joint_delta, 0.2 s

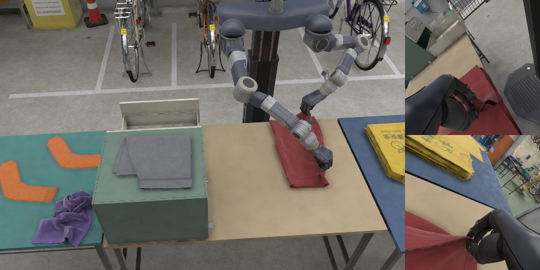R joints -9 78 -105 38 115 -35 -32, 587 162 883, 2 5 -100, 40 91 5, 0, tips 15 44 122, 21 58 126, 4 56 125, -13 51 121, -27 53 109. L joints 105 68 -120 130 86 -63 -63, 230 189 903, 1 0 -100, -7 100 0, 0, tips 16 -42 121, 21 -58 125, 4 -58 125, -13 -54 122, -27 -55 110. Torso joints 620. Base. Camera 1637 -424 2181, -70 3 -71, 6 100 -2

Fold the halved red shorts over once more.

R500499500500499502500500t502514493i498487495m500495498r500500500l500500500 L499504498498502505497499t501488495i499511496m500505498r500500500l500500500
